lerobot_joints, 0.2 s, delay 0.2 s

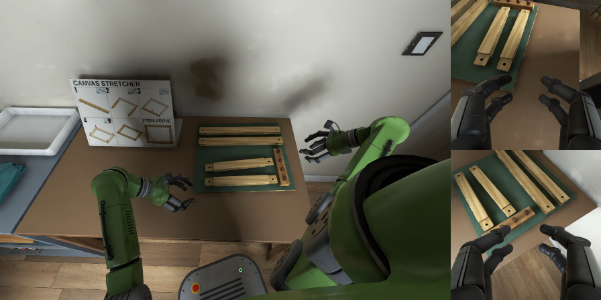R joints 60 -13 75 46 97 -143 60, 413 -471 131, 47 40 -78, 64 -77 0, 46, tips 18 -31 147, 18 31 146, -18 31 146, -18 -31 146. L joints 0 -22 45 87 100 -137 64, 403 19 79, -6 -70 -71, -100 9 0, 45, tips 18 31 146, 18 -31 146, -18 -31 146, -18 31 146. Torso joints 655. Base. Head -19 54. Camera 101 -25 732, 55 -19 -81, -32 -95 0
{"right_j1.pos": 60.3, "right_j2.pos": -12.7, "right_j3.pos": 74.6, "right_j4.pos": 46.1, "right_j5.pos": 96.9, "right_j6.pos": -143.0, "right_j7.pos": 59.7, "right_grip.pos": 36, "right_thumb_x.pos": 18.4, "right_thumb_y.pos": -31.0, "right_thumb_z.pos": 146.8, "right_index_x.pos": 18.4, "right_index_y.pos": 30.6, "right_index_z.pos": 146.4, "right_middle_x.pos": -18.4, "right_middle_y.pos": 30.6, "right_middle_z.pos": 146.4, "right_ring_x.pos": -18.4, "right_ring_y.pos": -30.6, "right_ring_z.pos": 146.4, "left_j1.pos": -0.2, "left_j2.pos": -21.5, "left_j3.pos": 45.0, "left_j4.pos": 86.9, "left_j5.pos": 99.7, "left_j6.pos": -137.4, "left_j7.pos": 63.6, "left_grip.pos": 36, "left_thumb_x.pos": 18.4, "left_thumb_y.pos": 30.7, "left_thumb_z.pos": 146.5, "left_index_x.pos": 18.4, "left_index_y.pos": -30.5, "left_index_z.pos": 146.5, "left_middle_x.pos": -18.4, "left_middle_y.pos": -30.5, "left_middle_z.pos": 146.5, "left_ring_x.pos": -18.4, "left_ring_y.pos": 30.6, "left_ring_z.pos": 146.5, "t1.pos": 655.2, "forward.pos": 0.0, "left.pos": 0.0, "turn_left.pos": 0.0, "pan.pos": -18.6, "tilt.pos": 54.2}

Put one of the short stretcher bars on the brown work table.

{"right_j1.pos": 60.3, "right_j2.pos": -12.7, "right_j3.pos": 74.5, "right_j4.pos": 46.1, "right_j5.pos": 96.8, "right_j6.pos": -142.9, "right_j7.pos": 59.7, "right_grip.pos": 37, "right_thumb_x.pos": 18.4, "right_thumb_y.pos": -31.2, "right_thumb_z.pos": 146.8, "right_index_x.pos": 18.4, "right_index_y.pos": 30.2, "right_index_z.pos": 146.7, "right_middle_x.pos": -18.4, "right_middle_y.pos": 30.2, "right_middle_z.pos": 146.7, "right_ring_x.pos": -18.4, "right_ring_y.pos": -30.2, "right_ring_z.pos": 146.7, "left_j1.pos": -4.9, "left_j2.pos": -19.9, "left_j3.pos": 45.2, "left_j4.pos": 86.3, "left_j5.pos": 97.5, "left_j6.pos": -134.8, "left_j7.pos": 65.0, "left_grip.pos": 36, "left_thumb_x.pos": 18.4, "left_thumb_y.pos": 30.8, "left_thumb_z.pos": 146.5, "left_index_x.pos": 18.4, "left_index_y.pos": -30.9, "left_index_z.pos": 146.5, "left_middle_x.pos": -18.4, "left_middle_y.pos": -30.9, "left_middle_z.pos": 146.5, "left_ring_x.pos": -18.4, "left_ring_y.pos": 30.9, "left_ring_z.pos": 146.5, "t1.pos": 655.1, "forward.pos": 0.1, "left.pos": 0.0, "turn_left.pos": 0.0, "pan.pos": -18.6, "tilt.pos": 54.2}
